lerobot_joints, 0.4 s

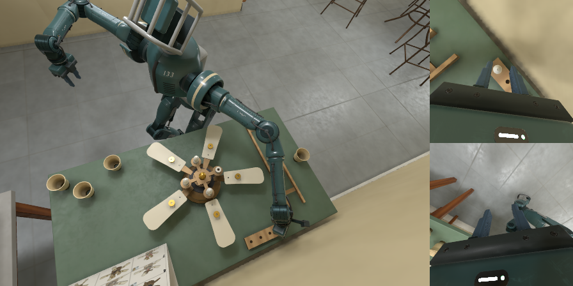R joints 135 75 -125 116 -76 94 103, 372 -356 195, 0 0 -100, -91 -42 0, 44. L joints 11 100 -43 54 89 -56 -113, 229 857 94, -8 49 -87, 99 16 0, 37. Torso joints 325. Base. Camera 519 558 1024, -39 -20 -90, -64 76 11
{"right_j1.pos": 135.1, "right_j2.pos": 75.3, "right_j3.pos": -124.7, "right_j4.pos": 116.1, "right_j5.pos": -76.3, "right_j6.pos": 93.8, "right_j7.pos": 103.2, "right_grip.pos": 40, "left_j1.pos": 11.3, "left_j2.pos": 99.7, "left_j3.pos": -43.3, "left_j4.pos": 53.6, "left_j5.pos": 89.1, "left_j6.pos": -55.8, "left_j7.pos": -113.3, "left_grip.pos": 33, "t1.pos": 325.1, "forward.pos": 0.0, "left.pos": 0.0, "turn_left.pos": 0.0}

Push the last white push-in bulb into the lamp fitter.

{"right_j1.pos": 135.1, "right_j2.pos": 75.3, "right_j3.pos": -124.7, "right_j4.pos": 116.1, "right_j5.pos": -76.3, "right_j6.pos": 93.8, "right_j7.pos": 103.2, "right_grip.pos": 40, "left_j1.pos": 11.0, "left_j2.pos": 98.6, "left_j3.pos": -44.1, "left_j4.pos": 53.3, "left_j5.pos": 88.6, "left_j6.pos": -54.5, "left_j7.pos": -112.5, "left_grip.pos": 33, "t1.pos": 325.1, "forward.pos": 0.1, "left.pos": 0.0, "turn_left.pos": 0.0}
